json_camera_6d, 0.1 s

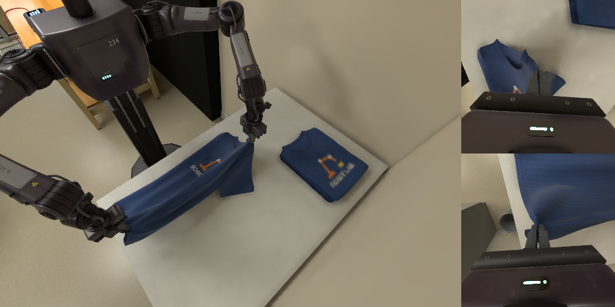R -375 263 757, 13 48 87, 74 -63 24, 3. L 95 -63 966, 2 56 83, 66 61 -44, 3. Base. Camera 942, 0 -54 -84
{"right": {"position": [-0.375, 0.263, 0.757], "rotation": [-0.660, -0.609, 0.440, 0.740, -0.629, 0.238], "gripper": 0.003}, "left": {"position": [0.095, -0.063, 0.966], "rotation": [0.754, -0.553, 0.354, 0.656, 0.614, -0.439], "gripper": 0.003}, "base": [0.000, 0.000, 0.000]}

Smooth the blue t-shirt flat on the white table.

{"right": {"position": [-0.383, 0.251, 0.752], "rotation": [-0.659, -0.607, 0.445, 0.740, -0.629, 0.238], "gripper": 0.001}, "left": {"position": [0.087, -0.077, 0.964], "rotation": [0.755, -0.554, 0.352, 0.655, 0.609, -0.448], "gripper": 0.001}, "base": [0.000, 0.000, 0.000]}
